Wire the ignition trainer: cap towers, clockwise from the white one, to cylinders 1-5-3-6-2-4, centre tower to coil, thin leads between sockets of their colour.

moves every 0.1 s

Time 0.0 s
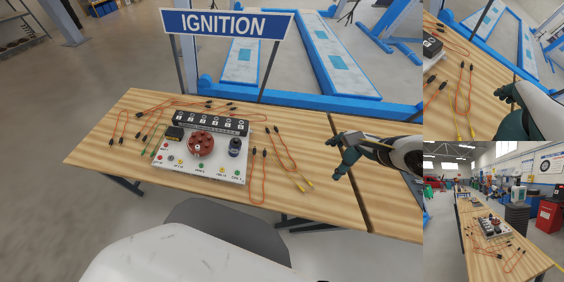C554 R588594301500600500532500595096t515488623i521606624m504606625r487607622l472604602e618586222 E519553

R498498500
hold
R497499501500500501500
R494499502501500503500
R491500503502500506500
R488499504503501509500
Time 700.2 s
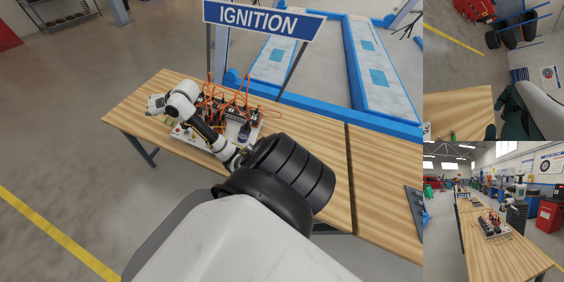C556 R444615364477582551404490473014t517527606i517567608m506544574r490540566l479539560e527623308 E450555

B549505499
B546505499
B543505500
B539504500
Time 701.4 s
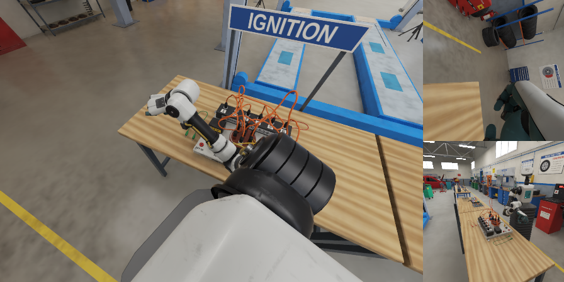C556 R445615364477582551404490473014t517527606i517567608m506544574r490540566l479539560e528623308 E450555

hold
hold
hold
hold
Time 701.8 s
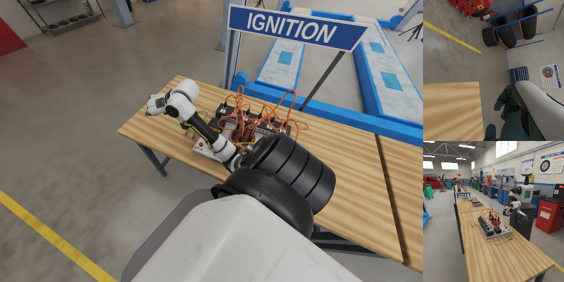C556 R444615364476582552404489473014t517527606i517567608m506544574r490540566l479539560e527623309 E450555

R504508505496499497500
R511517510491499493500
R519526517485501490500
R522533521480503489500
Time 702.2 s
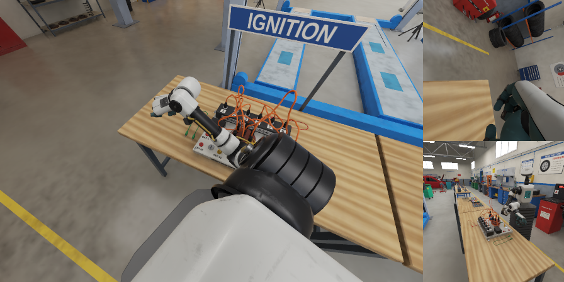C556 R449622368484590541404495474014t517527606i517567608m506544574r490540566l479539560e532619315 E450555

R524537525474506489500
R525538526470509491500
R524535524469512494500
R522532521469514496500
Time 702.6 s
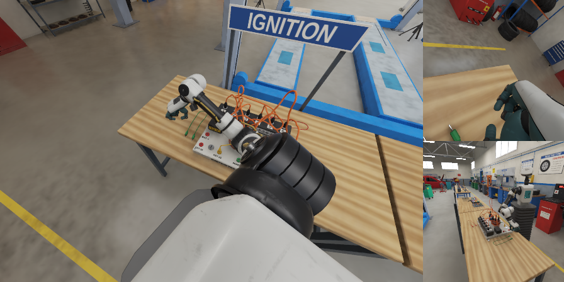C556 R460639377499600501401499487014t517527606i517567608m506544574r490540566l479539560e535611325 E450555

R517529516470515498500
R512526510472514499500
R506522504477512500500
R502518499483509501500
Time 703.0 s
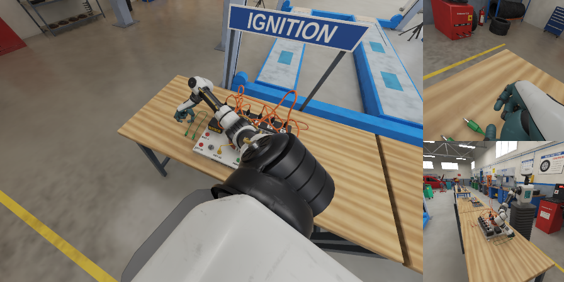C556 R465651381497592460400500507014t517527606i517567608m506544574r490540566l479539560e528606331 E450555

R501516495491505501500
R500515494
R500509495
hold
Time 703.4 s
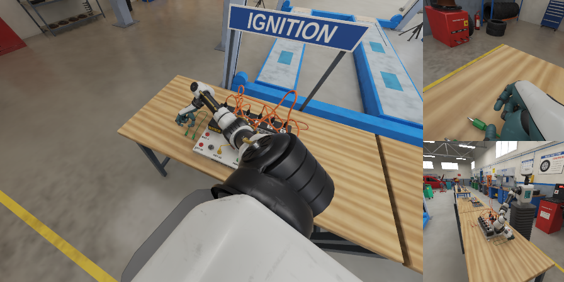C556 R465657379494588453401500512014t517527606i517567608m506544574r490540566l479539560e526606330 E450555

hold
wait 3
R501498498
hold
hold
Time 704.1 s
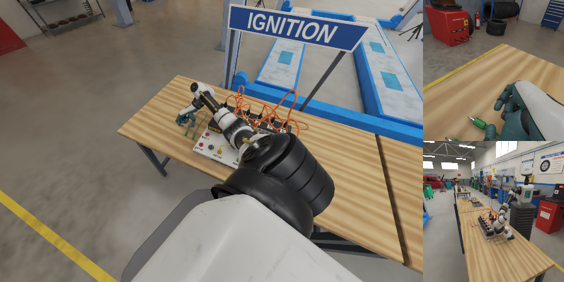C556 R465657379495588453401500512014t517527606i517567608m506544574r490540566l479539560e527606330 E450555

hold
R500504495
R499511491
R499515490
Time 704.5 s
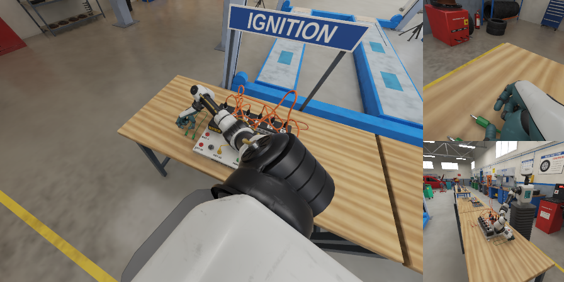C556 R465661377495588453401500512014t517527606i517567608m506544574r490540566l479539560e527607329 E450555

R499515491
R499512492
R499509494
R500506495
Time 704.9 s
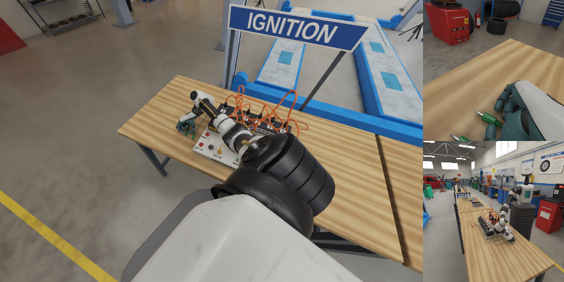C556 R464666375495588453401500512014t517527606i517567608m506544574r490540566l479539560e526610327 E450555

R500504496
R500501497
hold
hold
Rt500505500i500495500
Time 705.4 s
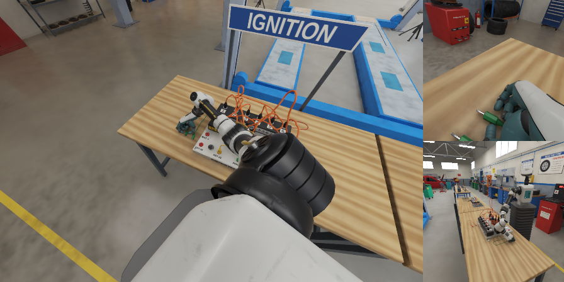C556 R464667375495588454401500512014t517527606i517567608m506544574r490540566l479539560e526610327 E450555

R500499498
hold
Ri501495500
R501499498i501495500
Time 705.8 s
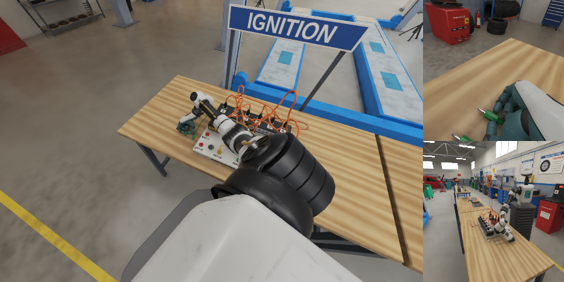C556 R464667375495588453401500512006t518532606i518561608m506544574r490540566l479539560e526610327 E450555

Rt500498500i501495500
Rt500496500i500495500
Rt500501500i500498499
Rt501507498i501495497m500500498r500501498l500500498
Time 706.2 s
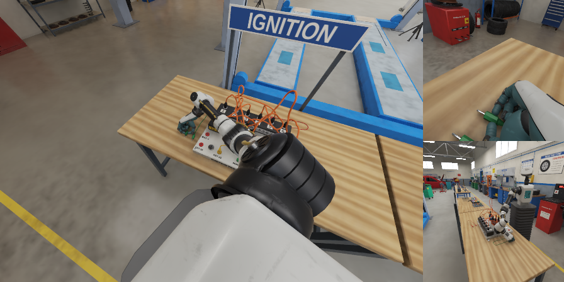C556 R465667375495588453401500512005t518531606i519557607m506544574r490540566l479539560e526610327 E450555

Rt501513495i502492494m500500497r500500497
Rt501512495i502490494m500500497l501500497
Rt500507497i501492496m500500497r500500497
Rt500503499i500495498m500500497r500500497l501501497
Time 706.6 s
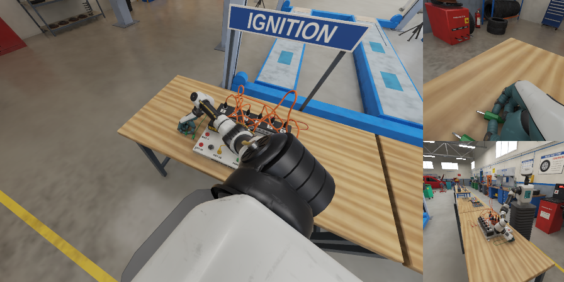C556 R465667375495588453401500512002t517534605i519557607m506544571r490540563l479539557e526610326 E450555

Rm500500497
R499497499t501503499i501494497m500500497r500500497l500500498
R498492499t501504498m500500497l500500498
R496485500m500500497r500501497l500500498
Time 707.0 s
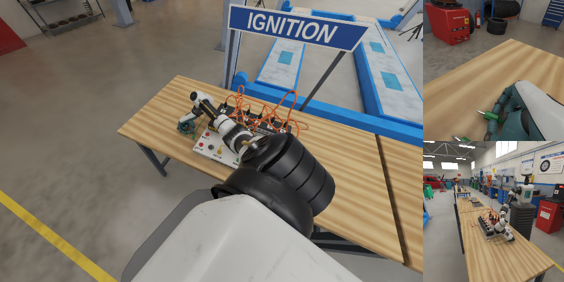C556 R464665375495588453401500512002t518534606i518557608m506544566r490540559l479540554e526610326 E450555

R494478501m500500497l500501498
R490472501501500500500m500500497r500501498l500501498
R486468499505498502500
R482464498511495504500
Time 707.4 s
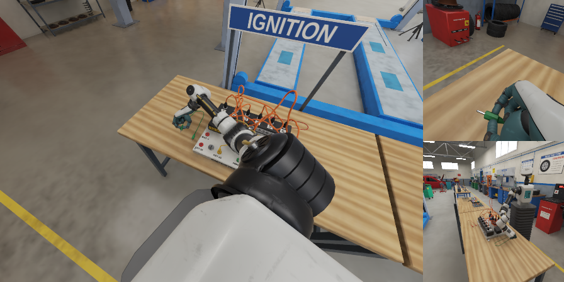C556 R460656375494590456401499510002t518534606i518557608m506544563r490541557l479541552e527609327 E450555

R477458496517491506500m500501499r499501499l500501499
R471452494522489507500
R468450492524488508500
R467448492525487509500r500502499
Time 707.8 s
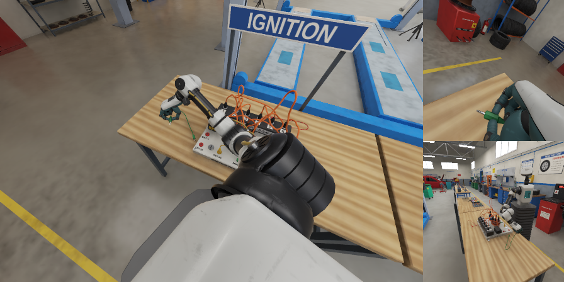C556 R448637375489598483401488493002t518534606i518557608m506545562r490542556l478542551e526610326 E450555

R470447491524487509500
R473446489524487508500
R478445487525487508500
R482444485525488509500
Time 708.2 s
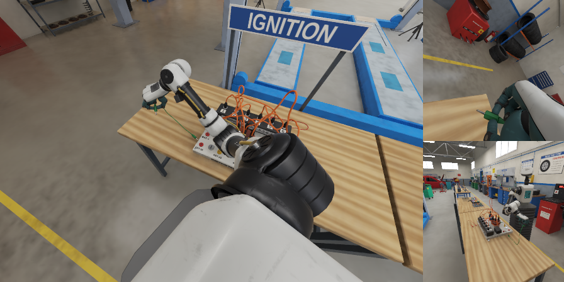C556 R436615372477596516407483469002t518534606i518557608m506545562r490543556l478542551e518611325 E450555

R487443483525488509500
R491442481524487508500
R495443481524487508500i501493496
R497444481524487509500
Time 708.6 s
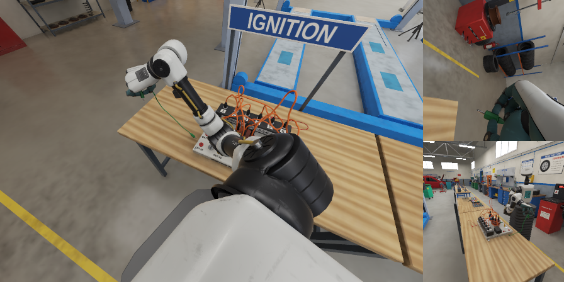C556 R432587365457578546418488444002t518534606i518557608m506545562r490543556l478542551e512609326 E450555

R498448481523488508500
R498451483521489507500
R498461486517491506500
R499471489513493504500
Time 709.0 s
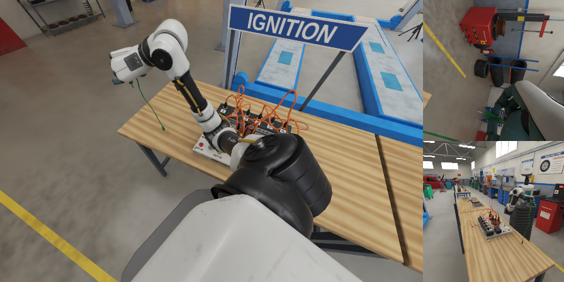C556 R430570360444560557427497431002t518534606i518557608m506545562r490543556l478542551e508606328 E450555

R500483493507496503500
R500493497502499501500
hold
hold
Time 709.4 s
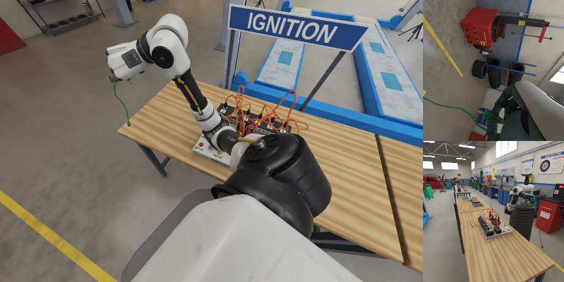C556 R430566359441555559430500429002t518534606i518557608m506545562r490543556l478542551e507605329 E450555

hold
hold
R499498498
hold
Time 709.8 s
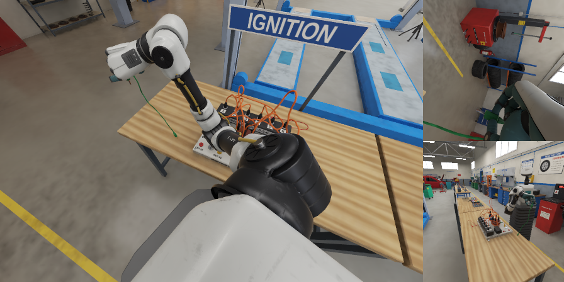C556 R430566359441555559430500429002t518534606i518557608m506545562r490543556l478542551e507605329 E450555

hold
hold
hold
hold
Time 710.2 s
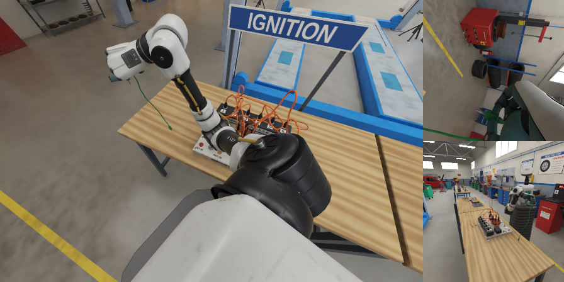C556 R430566359441555559430500429002t518534606i518557608m506545562r490543556l478542551e507605329 E450555

hold
hold
hold
hold
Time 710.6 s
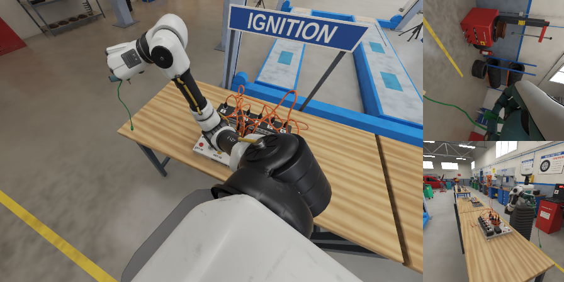C556 R430566359441555559430500429002t518534606i518557608m506545562r490543556l478542551e507605329 E450555

hold
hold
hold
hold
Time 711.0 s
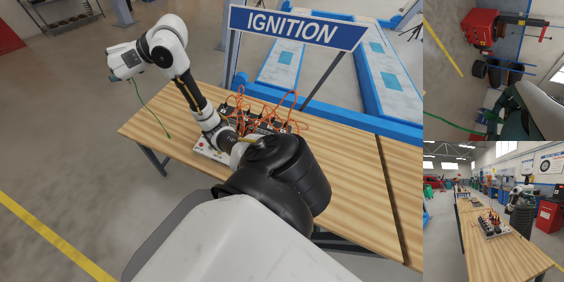C556 R430566359441555559430500429002t518534606i518557608m506545562r490543556l478542551e507605329 E450555

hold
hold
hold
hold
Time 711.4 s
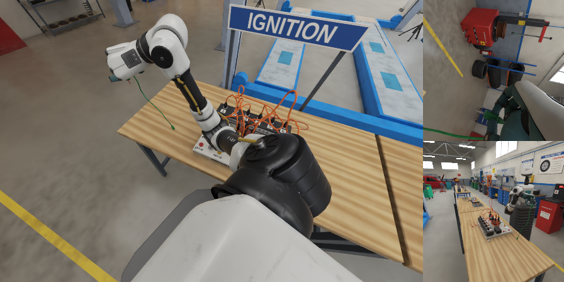C556 R430566359441555559430500429002t518534606i518557608m506545562r490543556l478542551e507605329 E450555

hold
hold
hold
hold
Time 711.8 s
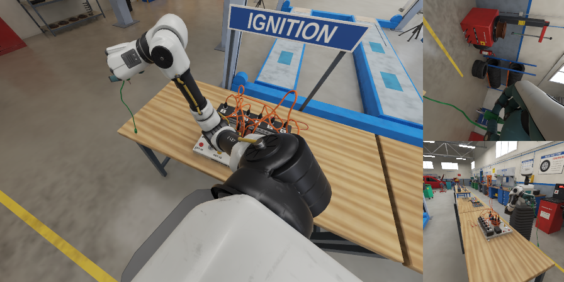C556 R430566359441555559430500429002t518534606i518557608m506545562r490543556l478542551e507605329 E450555

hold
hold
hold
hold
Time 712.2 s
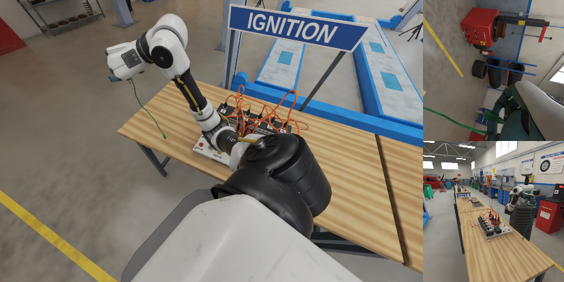C556 R430566359441555559430500429002t518534606i518557608m506545562r490543556l478542551e507605329 E450555

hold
Rt499503498
hold
hold
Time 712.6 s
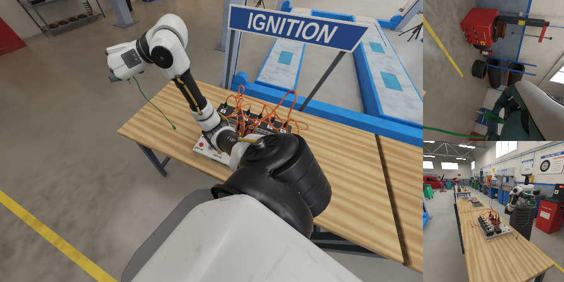C556 R430566359441555559430500429002t517534606i518557608m506545562r490543556l478542551e507605329 E450555

hold
hold
hold
hold
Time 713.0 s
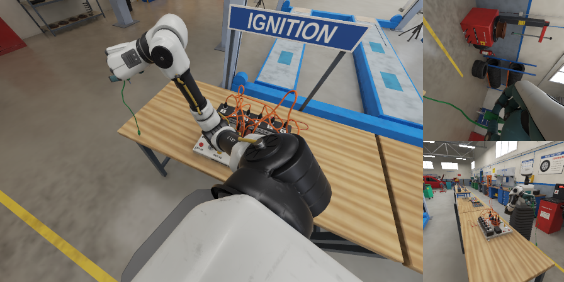C556 R430566359441555559430500429002t517534606i518557608m506545562r490543556l478542551e507605329 E450555

hold
hold
hold
hold
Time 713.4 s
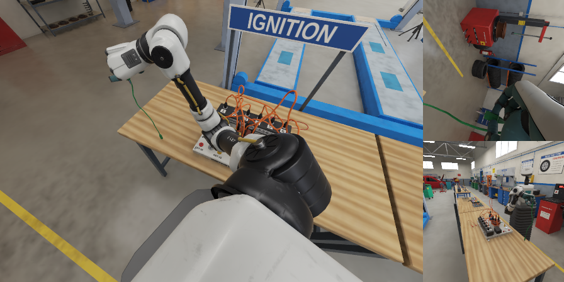C556 R430566359441555559430500429002t517534606i518557608m506545562r490543556l478542551e507605329 E450555

hold
hold
hold
hold
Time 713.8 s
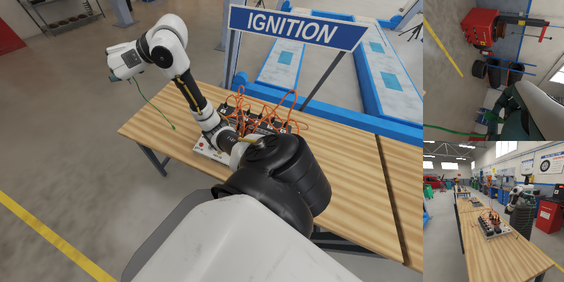C556 R430566359441555559430500429002t517534606i518557608m506545562r490543556l478542551e507605329 E450555

hold
hold
hold
Rt501503499
